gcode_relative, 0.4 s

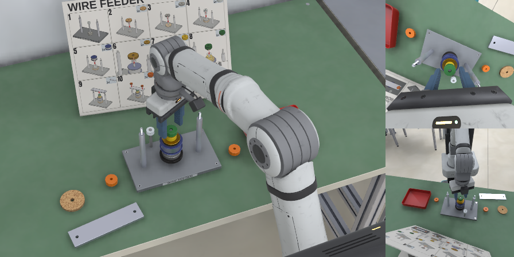R 600 -30 983, 0 0 -100, -22 98 0, 44. Camera -191 506 2099, 52 -39 -76, -59 -81 2

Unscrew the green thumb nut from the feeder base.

G91 G1 X-0.1 Y-0.2 Z-5.7 A-0.2 B0.0 C5.2 S44.3
